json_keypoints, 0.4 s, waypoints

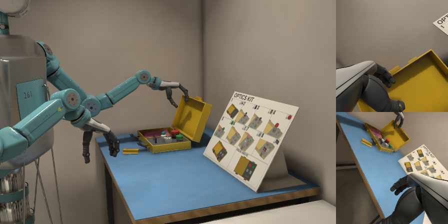R 378 -96 124, 4 -2 -100, 70 71 1, 78, tips 15 0 124, 21 93 126, 4 93 125. L 611 517 192, 45 4 -89, -79 -44 -42, 45, tips 15 -17 124, 21 -76 125, 4 -76 125. Base. Camera 708 -1186 480, -9 98 -19, 100 9 -3
{"right": {"points": [373.7, -93.6, 243.5, 344.2, -131.2, 123.0, 412.8, -61.2, 124.2], "thumb": [15.0, 0.3, 124.5], "index": [21.4, 93.4, 125.7], "middle": [3.8, 93.1, 125.3]}, "left": {"points": [556.8, 511.9, 299.5, 584.9, 502.4, 178.8, 636.2, 530.8, 205.8], "thumb": [14.7, -16.7, 124.4], "index": [21.2, -76.4, 125.1], "middle": [4.0, -76.2, 125.1]}, "base": [0.0, 0.0, 0.000]}

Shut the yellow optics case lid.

{"right": {"points": [373.8, -93.8, 243.4, 344.2, -131.3, 122.9, 412.9, -61.2, 124.1], "thumb": [15.1, -0.1, 124.5], "index": [21.4, 93.6, 125.7], "middle": [3.8, 93.4, 125.3]}, "left": {"points": [647.0, 514.1, 339.6, 661.4, 521.0, 216.3, 711.0, 554.5, 241.0], "thumb": [15.0, -16.4, 124.4]}, "base": [0.1, -0.1, 0.000]}
